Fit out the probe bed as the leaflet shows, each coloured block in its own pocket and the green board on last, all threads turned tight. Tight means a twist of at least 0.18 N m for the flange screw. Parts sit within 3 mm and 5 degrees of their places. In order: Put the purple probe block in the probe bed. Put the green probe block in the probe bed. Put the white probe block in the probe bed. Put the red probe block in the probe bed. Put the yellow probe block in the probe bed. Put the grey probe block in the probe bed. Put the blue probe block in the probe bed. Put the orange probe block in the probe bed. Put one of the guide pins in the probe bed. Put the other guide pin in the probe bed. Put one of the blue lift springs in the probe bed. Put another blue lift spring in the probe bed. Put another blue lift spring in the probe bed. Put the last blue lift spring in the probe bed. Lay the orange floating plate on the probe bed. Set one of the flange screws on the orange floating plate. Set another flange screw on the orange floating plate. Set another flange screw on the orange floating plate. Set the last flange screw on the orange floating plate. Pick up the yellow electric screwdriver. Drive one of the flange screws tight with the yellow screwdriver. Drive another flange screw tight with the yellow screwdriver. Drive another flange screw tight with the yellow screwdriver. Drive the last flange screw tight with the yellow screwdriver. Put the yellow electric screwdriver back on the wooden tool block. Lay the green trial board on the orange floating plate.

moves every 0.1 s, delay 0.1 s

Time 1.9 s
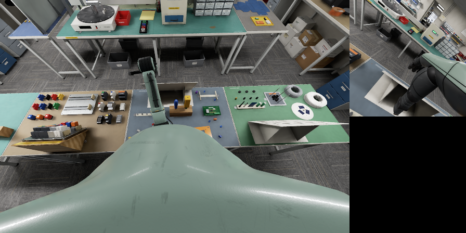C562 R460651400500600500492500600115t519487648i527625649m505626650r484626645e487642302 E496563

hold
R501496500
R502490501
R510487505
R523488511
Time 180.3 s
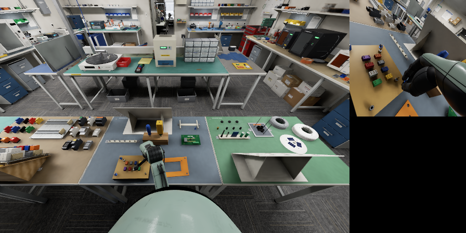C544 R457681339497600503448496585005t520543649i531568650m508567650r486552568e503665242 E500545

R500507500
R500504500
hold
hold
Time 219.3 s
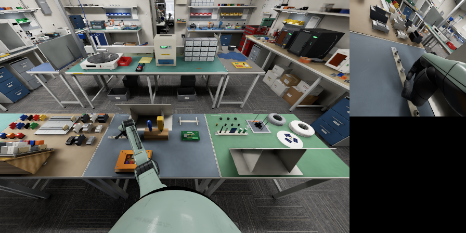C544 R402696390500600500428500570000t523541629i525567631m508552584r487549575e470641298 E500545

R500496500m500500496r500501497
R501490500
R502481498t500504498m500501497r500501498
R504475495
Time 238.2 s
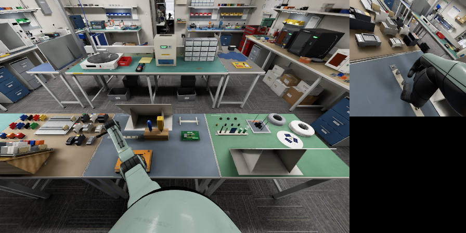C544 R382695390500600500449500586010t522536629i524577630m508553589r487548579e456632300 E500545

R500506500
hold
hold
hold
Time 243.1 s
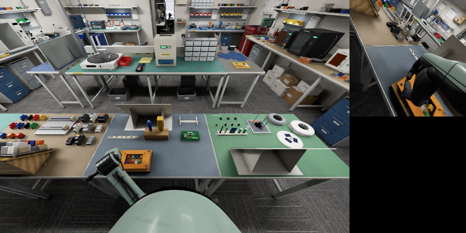C544 R412676324500600500449500586000t522541629i525567630m508553578r486550569e489663253 E500545

R500511500
R500511500
R500508500
R500506500
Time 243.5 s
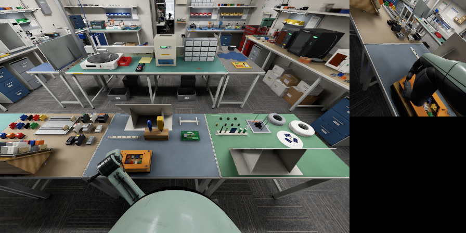C544 R412681324500600500449500586000t522541629i525567630m508553578r486550569e490664252 E500545

R500504500
R500503500
R500502500
R500502500
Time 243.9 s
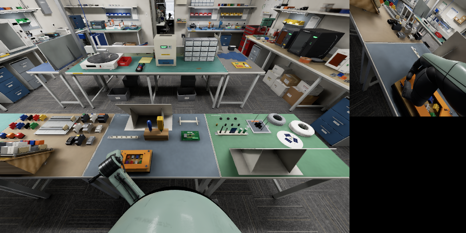C544 R412683324500600500449500586000t522541629i525567630m508553578r486550569e491664251 E500545

hold
hold
hold
R500500500t500502499i500498499
R500501500t500499500i500499500
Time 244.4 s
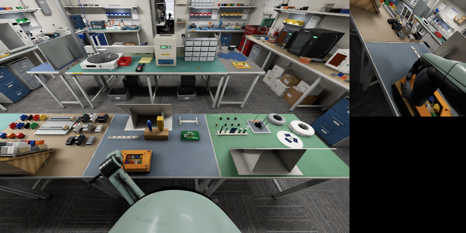C544 R412683324500600500449500586000t522541629i525567630m508553578r486550569e491664251 E500545

Ri500501500
Rt500499500
Rt500498500i500502500
Ri500502500
Rt500494500i499506500m500500501r500500501
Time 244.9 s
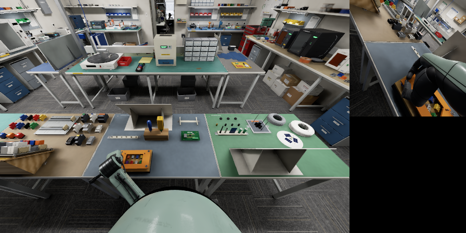C544 R412683324500600500449500586003t522539629i525569630m508553578r486550570e491664251 E500545

Ri499508500m500499506r500499505
Rt500497500m500499508r500499507
R500499500m500500507r500499507
R500494500m499500506r500499505
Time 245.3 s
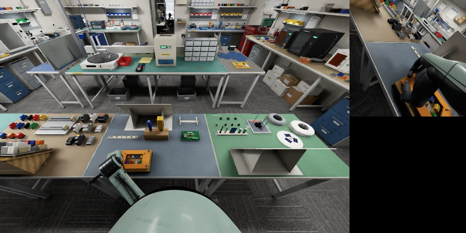C544 R412683324500600500449500586010t522535629i524577631m508552586r487549577e491664251 E500545

R499488502
R493487513m500500503r500500502
R486490526r500500501
R479495538
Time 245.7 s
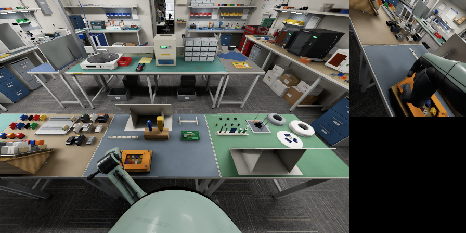C544 R408678330500600500449500586010t522535629i524577631m508552589r487549579e485662257 E500545

R475498545
R474499548
R473499549
R473500548
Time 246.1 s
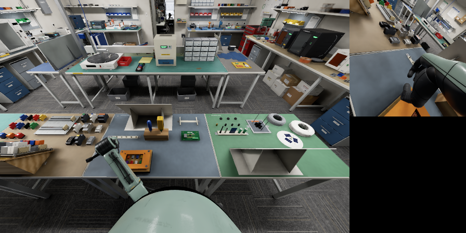C544 R395678353501600499448501586010t522535629i524577631m508552589r487548580e472655272 E500545

R474500548
R475501547
R476502545
R478505540
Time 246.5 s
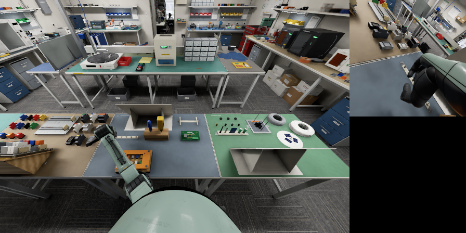C544 R384679373501600499448502586010t522535629i524577631m508552589r487548580e461643287 E500545

R480507535
R482508532
R484511527
R487515522
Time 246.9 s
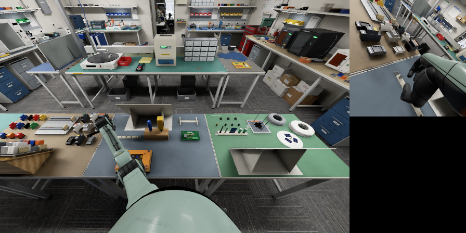C544 R376684387501600499448502586010t522535629i524577631m508552589r487548580e453631298 E500545

R490517519
R494516512
R497514505
R499510501
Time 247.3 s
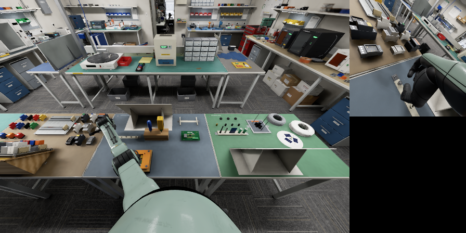C544 R374690391501600499448501586010t522535629i524577631m508552589r487548580e450623303 E500545

hold
R500502500
hold
R500500500
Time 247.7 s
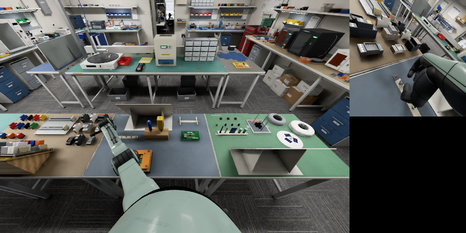C544 R374691391500600500449500586010t522535629i524577631m508552589r487548580e449623303 E500545

hold
hold
R498503498
R496506497
R496509497
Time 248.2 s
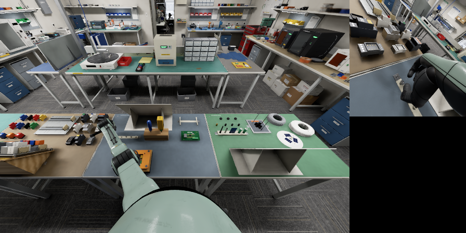C544 R373693391500600500449500586010t522535629i524577631m508552589r487548580e449623303 E500545

R497510498501501500500
R498509499
R499506500500500500500
hold
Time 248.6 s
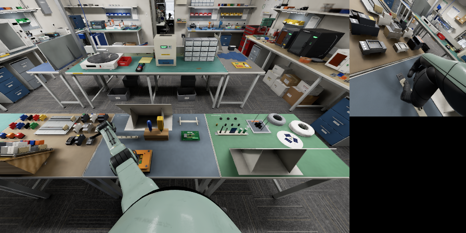C544 R372696390500600500449500586010t522535629i524577631m508552589r487548580e448622304 E500545

hold
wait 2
Rt500503500i500497500
Rt500505500i500495500
Ri500495500
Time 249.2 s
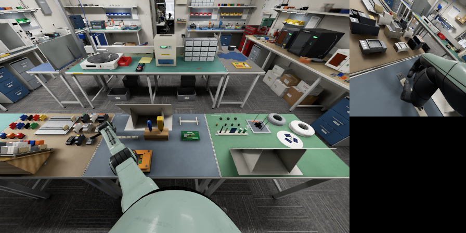C544 R372696390500600500449500586005t522539629i524574631m508552589r487548580e448621304 E500545

Ri500495500
Ri500495500
Rt500501500i500495500
Rt500503500i500495500
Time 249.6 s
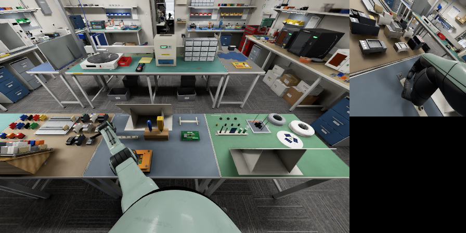C544 R372696390500600500449500586000t522541629i524568631m508552589r487548580e448622304 E500545

Rt500504500i501495500
Rt500501499i500499499
Rt501503498i501497498m500500497r500500498
Ri501497497m500499496r500500496
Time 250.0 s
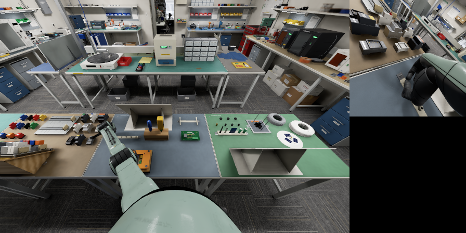C544 R372696390500600500449500586000t522541629i525567631m508552589r487548579e448622304 E500545

Rt501504498i501495498
Rm500500496r500500496
Rm500500496r500500497
R500498500m500500496r500500497
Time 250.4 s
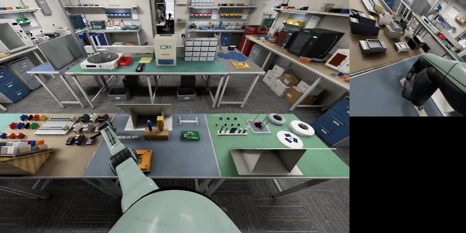C544 R372696390500600500449500586000t522541629i525567631m508552583r487549574e448622304 E500545

R500494500m500500496r500501497
R501487499500501500500
R502479498500503500500
R504474496500505500500m500501498r500501498
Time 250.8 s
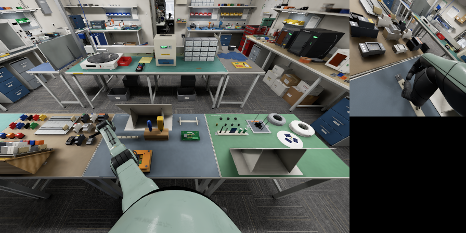C544 R372690390500600500451500587000t522541629i525567631m508552580r487549571e449624302 E500545

R507469492500507500500
R512470487500508499500
R518475482500508499500
R521479479499508499500
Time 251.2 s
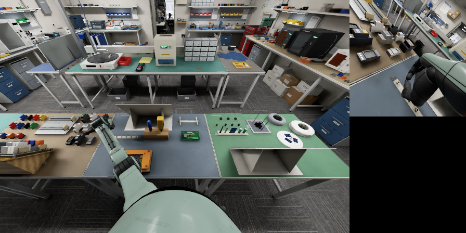C544 R379677383500600501463499593000t522541629i525567631m508553578r487550570e452633296 E500545

R525483474499509499500
R529489469499510499500
R533495466499510499500
R535497465499510499500
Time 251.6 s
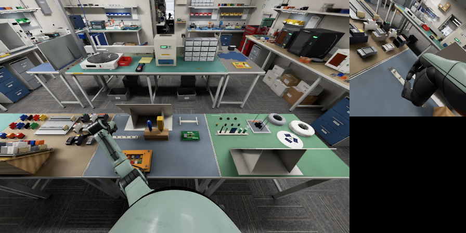C544 R390672371499600501475499597000t523541629i525567631m508553578r487550570e460644285 E500545

R535500463499511499500
R535501463499511499500
R533503467499510499500
R528505472499509499500
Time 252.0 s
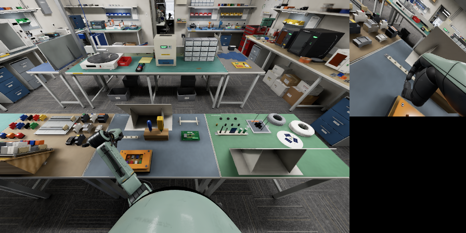C544 R406672356499600501491498600000t523541629i525567631m508553578r487550570e470654273 E500545

R520507479499506498500
R512509488499504498500
R505509495
R501505499
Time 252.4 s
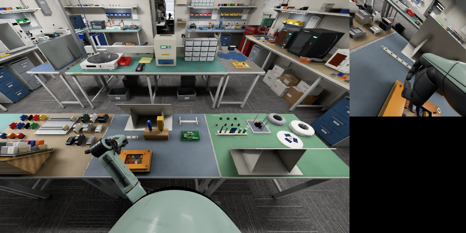C544 R412675349500600501498499600000t523541629i525567631m508553578r487550570e474657267 E500545

R500502500499500500500
hold
hold
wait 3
R501504500
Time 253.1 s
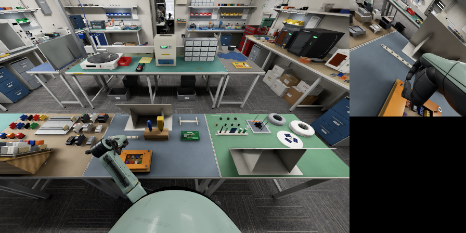C544 R412676349500600500498500600000t523541629i525567631m508553578r487550570e474657268 E500545

R501508501
R500510501
R500511500
R500509500
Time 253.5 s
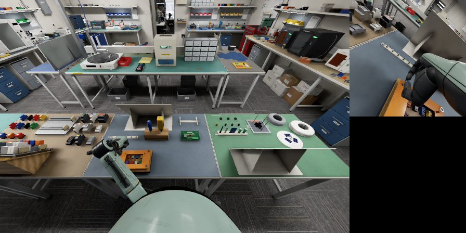C544 R412680350500600500498500600000t523541629i525567631m508553578r487550570e475658267 E500545

R500506500
R501504500
R501503500
R500502500
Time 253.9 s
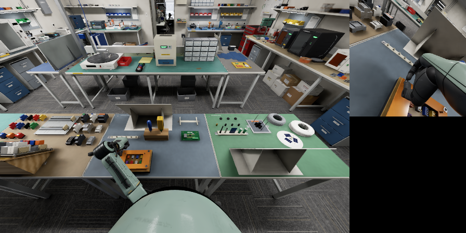C544 R412682350500600500498500600000t523541629i525567631m508553578r487550570e476658266 E500545

R500502500
hold
hold
hold
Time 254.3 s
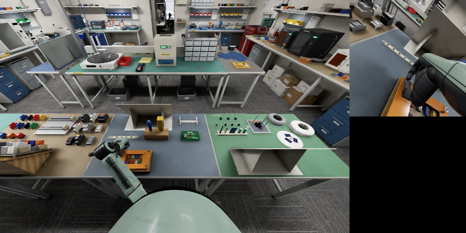C544 R412683350500600500498500600000t523541629i525566631m508553578r487550570e476658266 E500545

R500500500i500497498m500500501
R500501500t500500499i500503499m500500505r500499504
Rt500496500i499509499m500499509r500499507
Rt500494501i499510500m500500509
R500500500t500494501m500500507r500499506
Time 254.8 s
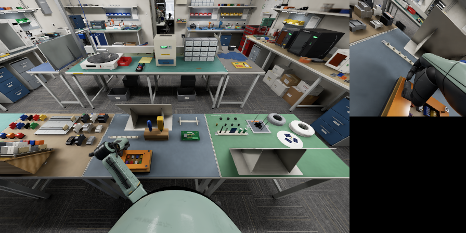C544 R412683350500600500498500600006t523538629i524574630m508552586r487549576e476658266 E500545

Rr500499504
Rt500499500
hold
Rt500501500
R500499500
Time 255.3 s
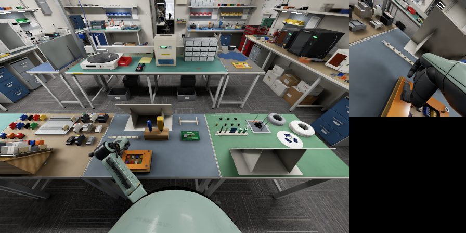C544 R412683350500600500498500600010t522535629i524577631m508552590r487548579e476658266 E500545

R500494500
R501487500
R504477502
R510470504
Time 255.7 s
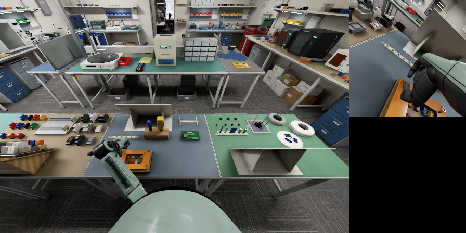C544 R413676350500600500498500600010t523536629i524577631m508552590r487548579e475657267 E500545

R523470509
R535474513
R539482515
R538491515
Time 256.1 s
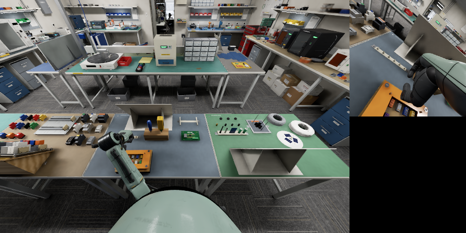C544 R426666355500600500498500600010t523536629i524577631m508552590r487548579e478657271 E500545

R528497511
R518499507
R509500504
hold
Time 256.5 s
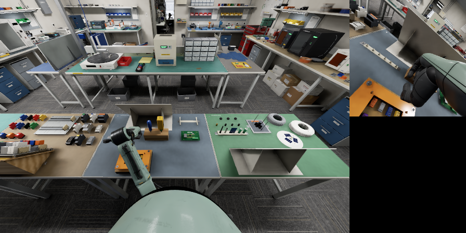C544 R435665359500600500498500600010t523536629i524577631m508552590r487548579e481658272 E500545

hold
hold
Rt500499501i500502502
Rt500492508i499511512m499501513
Rt500475519i500529520m498514538
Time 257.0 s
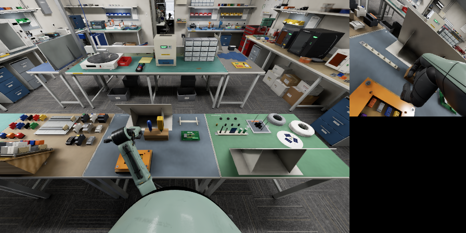C544 R435665359500600500498500600013t523534631i523580635m508552593r487548579e481658272 E500545

Rt499464518i503540515m499549555
Rt498462509i507534505m501563545
Ri507518499m502552520
Rt498489499i505506499m501527502
